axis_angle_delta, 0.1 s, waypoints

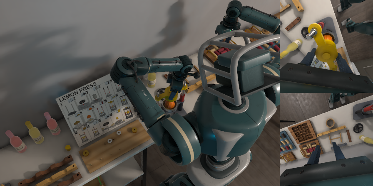R 400 -360 332, 0 0 -100, 9 100 0, 40. L 347 -6 235, 11 14 -98, -77 63 0, 66. Base. Camera -243 536 1321, 50 -30 -81, -53 -85 -1

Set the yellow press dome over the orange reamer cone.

right position: -0.1 -0.1 0.0
left position: 0.0 0.0 -4.4; rotation: -0.77 0.45 0.46 0.7; gripper: 5.6
base: 0.0 0.0 0.0
